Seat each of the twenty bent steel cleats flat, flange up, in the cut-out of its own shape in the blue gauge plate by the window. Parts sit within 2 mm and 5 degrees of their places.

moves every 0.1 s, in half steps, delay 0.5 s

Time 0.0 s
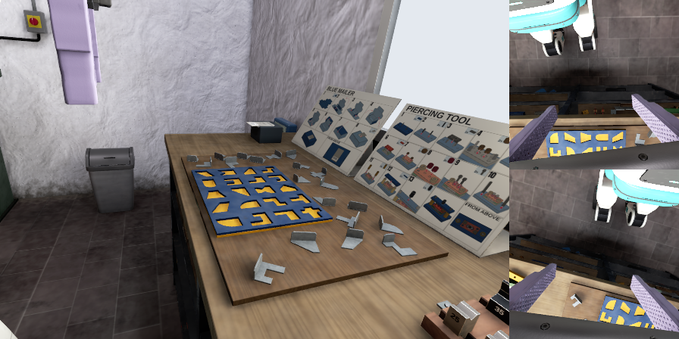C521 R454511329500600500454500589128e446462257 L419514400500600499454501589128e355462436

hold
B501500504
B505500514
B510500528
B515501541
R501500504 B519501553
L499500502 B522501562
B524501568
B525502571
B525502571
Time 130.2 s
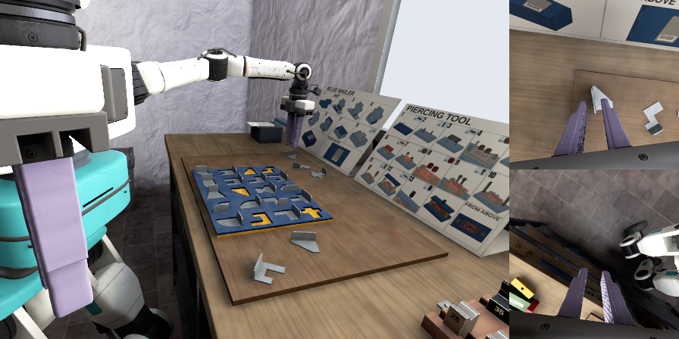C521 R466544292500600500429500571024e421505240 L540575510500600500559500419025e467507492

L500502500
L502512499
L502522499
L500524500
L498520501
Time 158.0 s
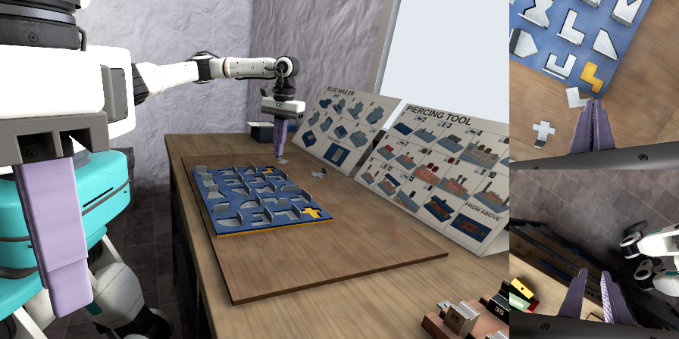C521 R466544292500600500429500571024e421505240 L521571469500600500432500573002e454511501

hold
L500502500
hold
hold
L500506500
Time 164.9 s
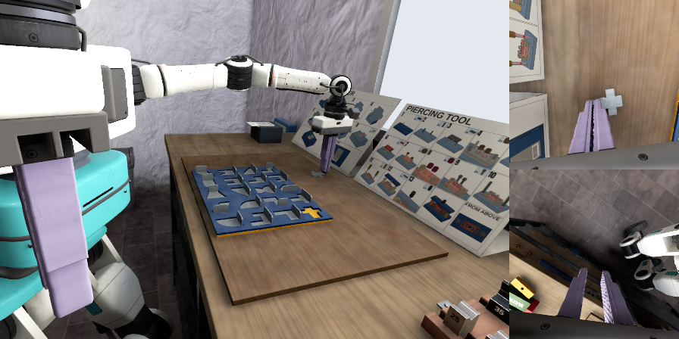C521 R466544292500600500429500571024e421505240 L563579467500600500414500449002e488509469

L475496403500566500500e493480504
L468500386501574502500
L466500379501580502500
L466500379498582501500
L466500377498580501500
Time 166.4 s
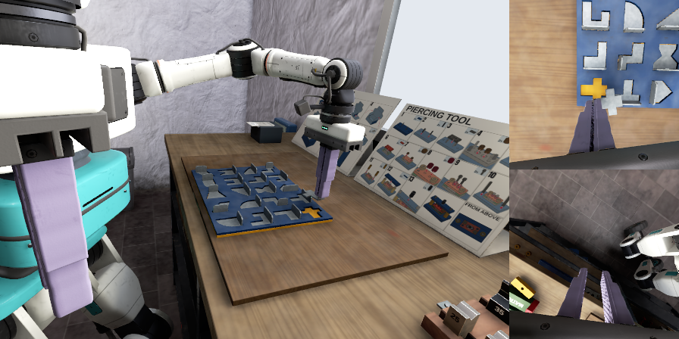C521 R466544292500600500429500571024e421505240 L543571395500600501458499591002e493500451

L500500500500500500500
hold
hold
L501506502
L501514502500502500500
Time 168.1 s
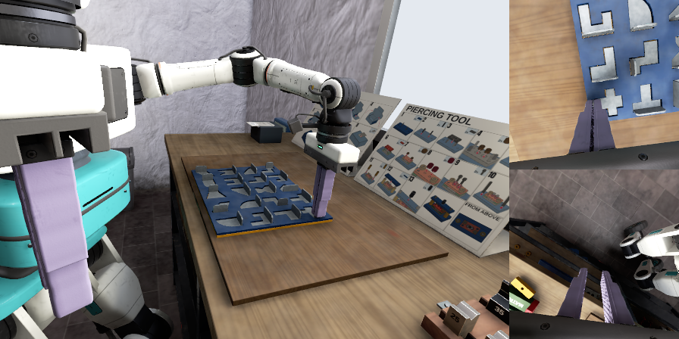C521 R466544292500600500429500571024e421505240 L542579392500600500466500594002e494505450

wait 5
L500494500
L500484500
L499460502
L491438506
L474416517500504500500
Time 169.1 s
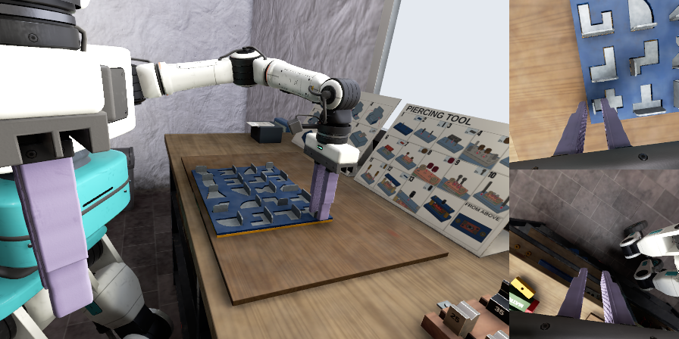C521 R466544292500600500429500571024e421505240 L542580392500600500466500594025e495505450

L451400534500506500500
L425400553500506500500e457450571
L406410568501508502500e446458585
L396434575501510502500e439478592
L392458576501510502500e437496591
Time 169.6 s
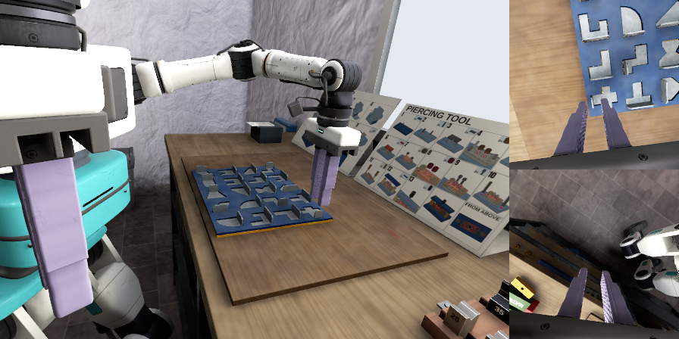C521 R467544292500600500429500571024e421505240 L539566394500600500467500595025e492499453

L392480576501512504500e436510587
L396496575501510504500e434522581
L408502566501508502500
L424502551501508502500
L452500531
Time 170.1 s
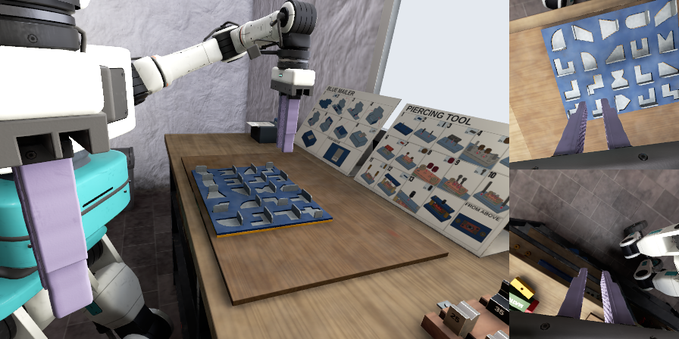C521 R466544292500600500429500571024e421506240 L514545412501600500475501597025e477491476

L477502516503502503500
L493502506
hold
hold
hold
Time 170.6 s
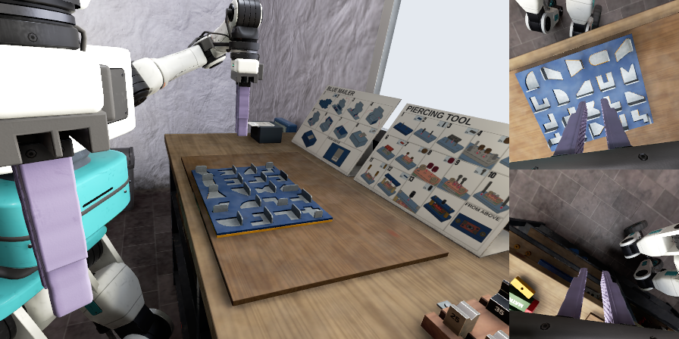C521 R466544292500600500429500571024e421505240 L492544427501600499483501599025e462497493

hold
hold
hold
hold
hold
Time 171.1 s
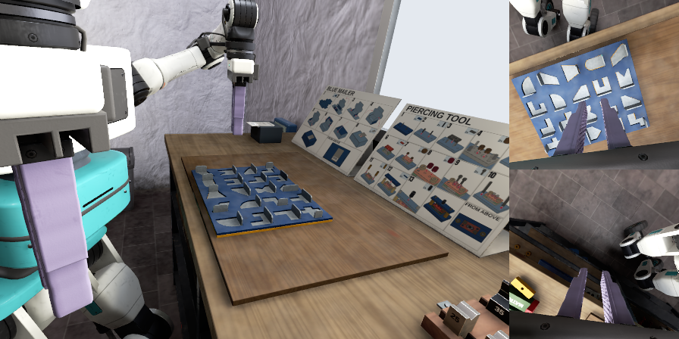C521 R466544292500600500429500571024e421505240 L491544428500600500483500599025e462497494

hold
hold
hold
hold
hold
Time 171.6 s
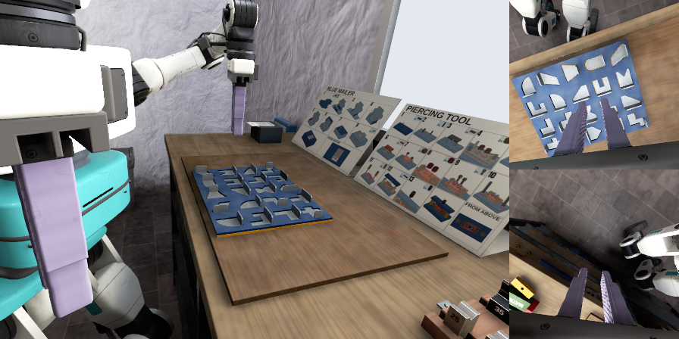C521 R466544292500600500429500571024e421505240 L491544428500600500483500599025e462497493

done
